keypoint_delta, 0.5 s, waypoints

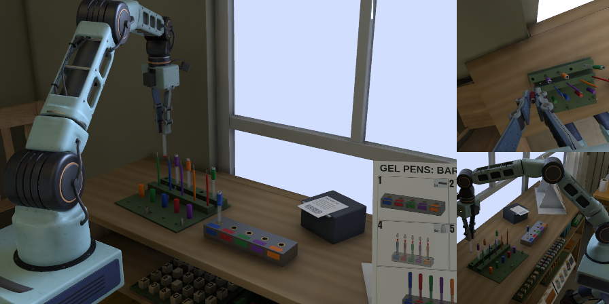R -194 452 1464, 1 100 0, 74 0 -68, 12. Camera 644, 0 34 94, 100 1 0

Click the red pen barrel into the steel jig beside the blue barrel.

R527444455509499492491499508
